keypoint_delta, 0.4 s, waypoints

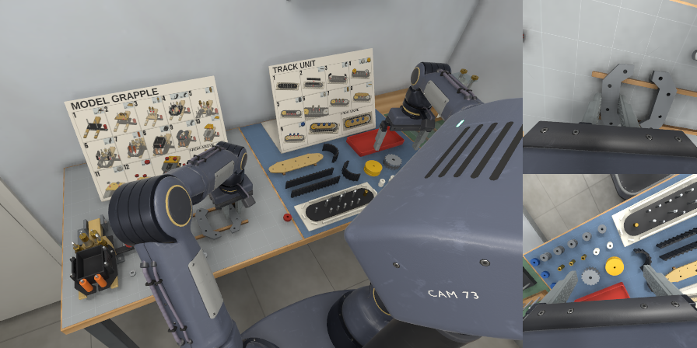R 427 588 676, 0 100 0, -100 0 -6, 110. L -59 729 521, 0 100 0, -87 0 -50, 27. Base. Camera 749, 3 73 68, 100 -4 0

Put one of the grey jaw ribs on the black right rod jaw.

R500500500 L499493500523500513476500486 B500500500
